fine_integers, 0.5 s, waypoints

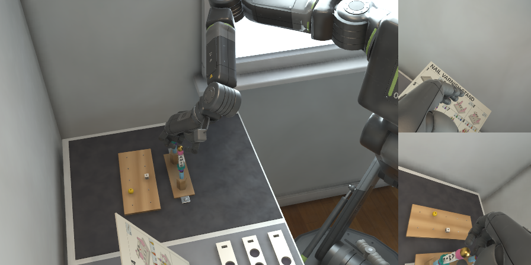R 388 -427 157, -2 0 -100, 47 -88 -1, 12, tips 18 27 106, 17 66 107, 7 43 74, -10 40 66, -21 39 59. L 510 105 387, -5 -98 -18, -100 5 1, 96, tips 15 12 123, 21 -106 124, 4 -106 125, -13 -107 122, -28 -104 102. Base. Camera 944 234 1088, -48 -51 -71, -73 69 0
38799,-42716,15686,-30481,-7532,279,1229,1764,2740,10637,1735,6629,10744,651,4308,7387,-972,4030,6595,-2140,3903,5944,51029,10492,38675,13010,-13571,10777,9600,1502,1197,12309,2111,-10565,12424,397,-10619,12530,-1256,-10691,12154,-2815,-10437,10222,0,0,0

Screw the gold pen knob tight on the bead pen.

38763,-42809,15660,-30497,-7466,258,468,1764,3240,10637,1854,6041,10747,577,4297,7354,-973,4030,6607,-2098,3892,5949,51033,10482,38683,13014,-13586,10774,9600,1500,1194,12310,2112,-10562,12425,397,-10616,12531,-1257,-10692,12153,-2815,-10435,10223,2,3,2
